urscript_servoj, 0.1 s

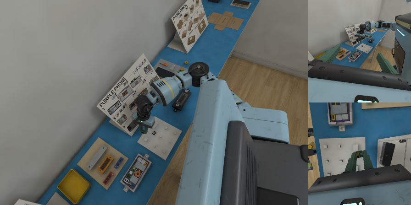R joints 100 53 -86 103 -86 70 -38, 497 -213 925, 4 34 -94, 100 -7 2, 20. L joints 27 48 40 123 -50 86 -42, 341 329 1188, 29 -94 -16, -95 -26 -15, 110. Torso joints 449. Base. Camera 272 21 1760, 23 -44 -87, -95 -30 -10
servoj([1.7495, 0.9288, -1.5038, 1.8036, -1.5060, 1.2157, -0.6719]) # right
rq_move(208) # right
servoj([0.4651, 0.8303, 0.6990, 2.1436, -0.8770, 1.5024, -0.7267]) # left
rq_move(0) # left
set_torso([0.449])
set_base([0.000, 0.000, 0.0000])

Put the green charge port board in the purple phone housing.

servoj([1.7799, 0.9122, -1.5480, 1.8726, -1.6027, 1.1881, -0.4035]) # right
rq_move(212) # right
servoj([0.4621, 0.8280, 0.6983, 2.1432, -0.8791, 1.5037, -0.7288]) # left
set_torso([0.450])
